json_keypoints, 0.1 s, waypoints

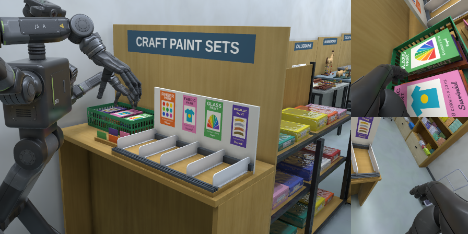R 381 -326 405, 0 0 -100, 100 0 0, 96, tips 15 -12 123, 21 106 124, 4 106 125, -13 107 122, -28 104 102. L 207 645 139, 2 8 -100, -96 29 0, 96, tips 15 16 121, 21 -110 122, 4 -110 124, -12 -111 119, -28 -107 100. Base. Camera 596 -1321 613, -4 96 -26, 100 4 2
{"right": {"points": [381.1, -325.8, 525.1, 323.2, -325.7, 405.0, 439.2, -325.7, 405.2], "thumb": [14.9, -12.0, 123.1], "index": [21.1, 105.7, 124.2], "middle": [4.0, 106.3, 125.3], "ring": [-12.5, 106.7, 121.6], "little": [-28.2, 104.4, 102.2]}, "left": {"points": [204.9, 635.9, 258.2, 151.8, 662.1, 138.8, 262.7, 628.1, 138.3], "thumb": [15.0, 15.6, 121.0], "index": [20.9, -109.5, 122.1], "middle": [4.0, -109.8, 123.6], "ring": [-12.1, -110.6, 119.4], "little": [-28.1, -107.5, 99.9]}, "base": [0.0, 0.0, 0.000]}

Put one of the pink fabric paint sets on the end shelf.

{"right": {"points": [381.3, -326.2, 525.0, 323.2, -326.0, 405.1, 439.2, -326.0, 405.0]}, "left": {"points": [206.5, 635.4, 258.2, 153.9, 660.9, 138.4, 265.2, 628.1, 138.8], "thumb": [15.1, 16.1, 120.8], "index": [20.8, -109.3, 122.0], "middle": [4.0, -110.0, 123.6], "ring": [-12.2, -111.3, 118.9], "little": [-28.1, -107.3, 99.9]}, "base": [0.4, -0.4, 0.000]}
